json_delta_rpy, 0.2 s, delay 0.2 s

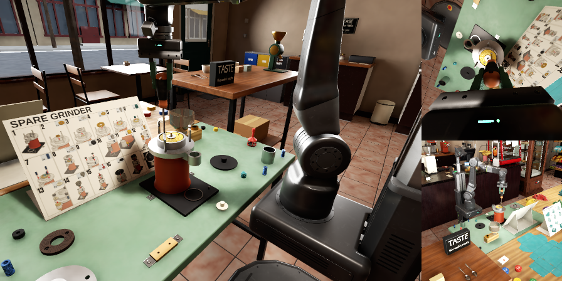R 475 182 369, 0 0 -100, 78 63 0, 31. Base. Camera -53 606 515, 56 -71 -43, -77 -64 5

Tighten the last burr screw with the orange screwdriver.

{"arm": {"position": {"x": 0.0, "y": -0.5, "z": -4.1}, "rotation": {"roll": -0.1, "pitch": 0.0, "yaw": -1.9}, "grip": 0.20}}
